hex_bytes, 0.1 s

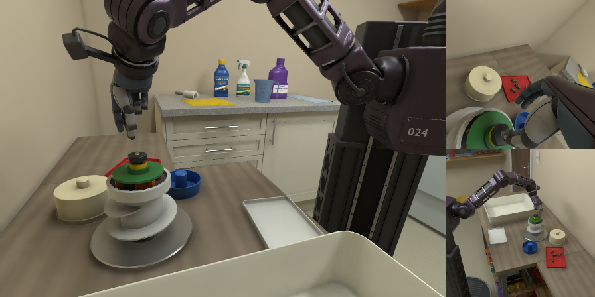R -169 115 406, 0 100 0, -55 0 84, 41, tips 12 12 104, 20 66 105, 5 66 105, -9 33 55, -19 33 49. Base. Camera 1139, 1 34 94, 100 -4 0

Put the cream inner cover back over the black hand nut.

85F8B485C8037FC7527EE800800800800800800800800800800800800800800800800800800
